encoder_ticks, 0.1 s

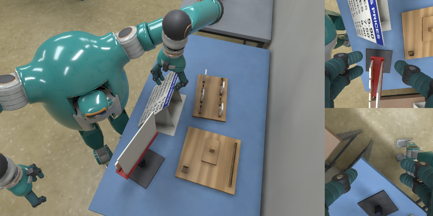R joints 114 92 -89 126 -68 86 58, 344 -278 244, -2 1 -100, -100 4 2, 60, tips 0 -39 145, 12 38 147, -12 38 147. L joints 114 87 -59 118 -48 108 94, 299 242 391, -5 -5 -100, 89 45 -6, 44, tips 0 31 145, 12 -30 147, -12 -30 146. Torso joints 476. Base. Camera 677 -16 959, -45 28 -85, 53 85 0
3340,3096,1039,3487,1279,3026,2711,60,0,-39,145,12,38,147,-12,38,147,3347,3034,1371,3388,1497,3281,3123,44,0,31,145,12,-30,147,-12,-30,146,476,0,0,2048

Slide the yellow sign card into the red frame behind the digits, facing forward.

done
